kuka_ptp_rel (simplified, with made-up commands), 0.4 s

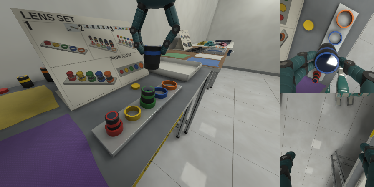R joints 82 83 -38 115 104 -108 -35, 412 -295 254, 0 0 -100, 0 100 0, 126, tips 0 -75 146, 12 74 147, -12 74 147. L joints 102 52 -68 100 -85 94 -17, 476 97 174, 0 0 -100, 2 -100 0, 40, tips 0 29 145, 12 -28 147, -12 -27 147. Torso joints 446. Base. Head 20 32. Camera 189 30 208, 80 29 -53, 34 -94 0

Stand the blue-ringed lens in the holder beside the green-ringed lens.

R: PTP_REL {A1 -0.08, A2 -0.04, A3 -0.05, A4 -0.06, A5 -0.07, A6 0.04, A7 -0.07}
L: PTP_REL {A1 -0.60, A2 -5.70, A3 -1.77, A4 -6.43, A5 -2.74, A6 -1.45, A7 -6.01}
L: GRIP(25.2)
